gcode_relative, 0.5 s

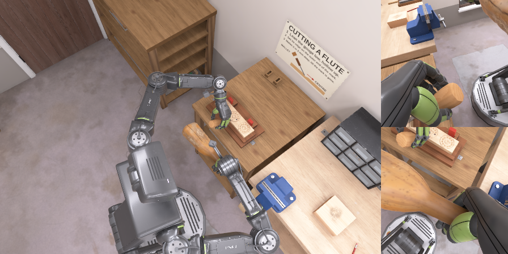R 318 43 1068, -49 11 -87, 85 27 -45, 0, tips 13 51 118, 20 39 121, 5 35 117, -11 44 118, -27 46 108. L 425 272 992, -43 -11 -89, -30 96 3, 32, tips 5 -20 123, 21 -66 125, 5 -67 125, -13 -66 123, -27 -63 109. Base. Camera 107 -254 2278, 14 39 -91, 93 -37 -2

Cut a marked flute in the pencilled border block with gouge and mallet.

T1 G91 G1 X1.5 Y0.1 Z-0.7
T2 G91 G1 X0.4 Y0.3 Z1.4 A0.2 B-0.1 C0.5 S17.4
